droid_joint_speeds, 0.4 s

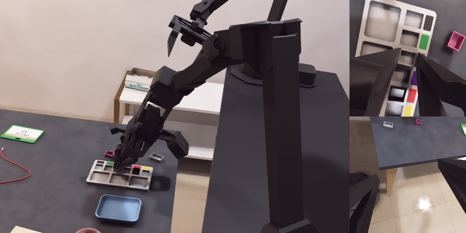R joints 41 -9 131 62 26 70, 311 -149 975, 25 72 -65, 92 3 38, 66. L joints 52 23 108 147 -39 81, 388 164 827, 41 3 -91, 7 -100 -1, 18. Camera 193 830 1373, 10 -85 -51, -98 -17 10

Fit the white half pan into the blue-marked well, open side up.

[0.00, 0.00, 0.00, 0.00, 0.00, 0.00, 0.00, -0.04, 0.09, -0.38, 0.42, -0.62, -0.55, 0.77]
